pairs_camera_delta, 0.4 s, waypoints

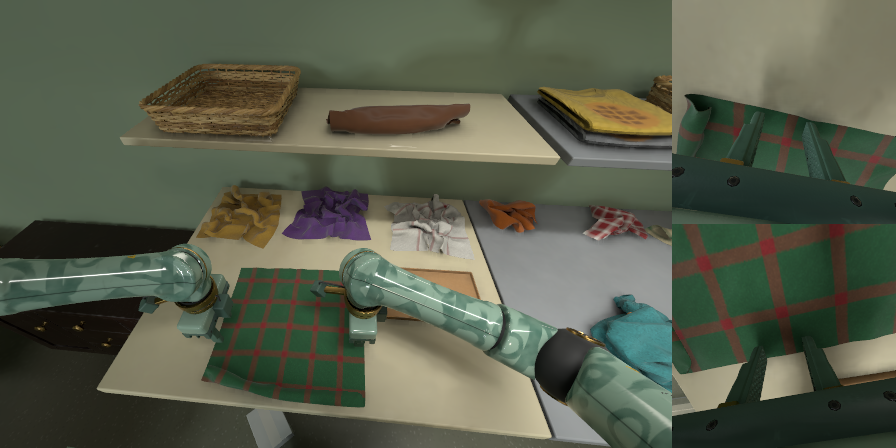R 49 228 567, 0 70 71, 5 -71 70, 40. L -250 221 574, 1 69 72, 4 -72 69, 43. Base. Head 6 46. Camera 1409, 0 -70 -72

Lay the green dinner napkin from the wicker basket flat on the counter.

R: position x=+0 y=+7 z=+8 rotation rx=+0.2 ry=+0.0 rz=+0.0 | L: position x=+0 y=+7 z=+8 rotation rx=+0.1 ry=+0.0 rz=+0.0
